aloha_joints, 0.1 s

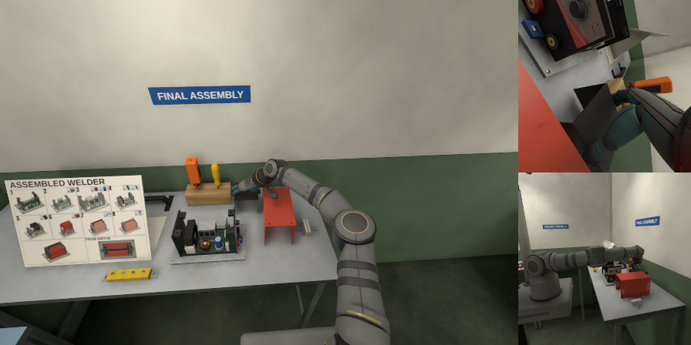R joints 27 81 79 62 -52 48 -76, 648 164 90, 42 0 -91, -1 100 0, 81, tips 14 -12 102, 18 94 101, 3 90 105. Torso joints 582. Base. Camera 25 153 715, 77 -5 -64, -7 -100 0
[0.472, 1.420, 1.386, 1.086, -0.903, 0.832, -1.334, 1.00, 0.014, -0.012, 0.102, 0.018, 0.094, 0.101, 0.003, 0.090, 0.105, 0.582, 0.000, 0.000, 0.000]

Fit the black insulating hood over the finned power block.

[0.471, 1.408, 1.391, 1.083, -0.897, 0.841, -1.331, 0.96, 0.013, -0.007, 0.103, 0.018, 0.089, 0.103, 0.003, 0.080, 0.106, 0.582, 0.000, 0.000, 0.000]
